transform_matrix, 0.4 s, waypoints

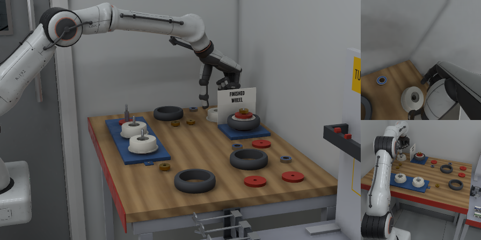R 825 218 64, -2 -1 -100, 92 38 -2, 59, tips 21 11 177, 21 121 178, 9 62 105, -14 57 94, -30 56 85. Base. Camera 219 -1579 590, 24 92 -30, 97 -26 -2
matrix: -0.381 0.925 -0.016 0.825 0.925 0.380 -0.012 0.218 -0.005 -0.020 -1.000 0.064; gripper: 0.059; thumb: 0.021 0.011 0.177; index: 0.021 0.121 0.178; middle: 0.009 0.062 0.105; ring: -0.014 0.057 0.094; little: -0.030 0.056 0.085
base: 0.000 0.000 0.000

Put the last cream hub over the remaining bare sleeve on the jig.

matrix: -0.371 0.929 -0.003 0.826 0.928 0.371 -0.008 0.216 -0.006 -0.006 -1.000 0.028; index: 0.021 0.122 0.178; middle: 0.009 0.062 0.104
